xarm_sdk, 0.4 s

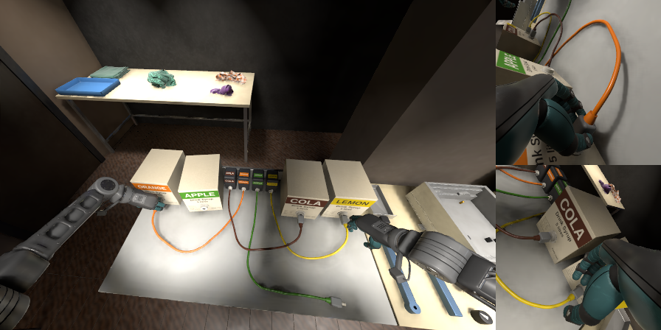R 437 -370 180, 8 -19 -98, 91 42 -1, 41, tips 16 19 124, 23 75 125, 6 75 125, -10 40 66. L 600 425 59, 40 2 -92, 19 98 10, 25, tips 19 -28 124, 24 -68 126, 8 -66 125, -10 -43 56. Base. Camera 238 1 763, 66 1 -75, 2 -100 0
right.set_servo_cartesian([436.7, -370.3, 180.0, -179.4, 11.6, 115.2])
right.set_gripper_position(361)
right.move_thumb(15.6, 19.1, 124.1)
right.move_index(23.5, 75.2, 125.4)
right.move_middle(6.2, 74.6, 125.0)
right.move_ring(-10.1, 40.5, 65.8)
left.set_servo_cartesian([600.3, 424.7, 58.7, 173.6, 22.5, 166.8])
left.set_gripper_position(217)
left.move_thumb(18.7, -27.5, 124.1)
left.move_index(23.9, -67.9, 125.6)
left.move_middle(7.7, -66.1, 125.4)
left.move_ring(-10.1, -43.0, 55.8)
base.move(0.0, 0.0, 0.0)

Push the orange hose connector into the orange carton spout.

right.set_servo_cartesian([436.8, -370.4, 179.6, -179.4, 11.6, 115.2])
right.set_gripper_position(360)
right.move_thumb(15.7, 19.0, 124.0)
right.move_index(23.6, 75.2, 125.5)
right.move_middle(6.2, 74.5, 125.0)
right.move_ring(-10.2, 41.1, 65.0)
left.set_servo_cartesian([589.8, 425.3, 78.0, 173.7, 22.4, 167.1])
left.set_gripper_position(372)
left.move_thumb(15.6, -18.2, 124.0)
left.move_index(24.0, -75.6, 125.6)
left.move_middle(7.1, -75.6, 125.4)
left.move_ring(-10.0, -40.2, 63.8)
base.move(0.1, 0.0, 0.0)
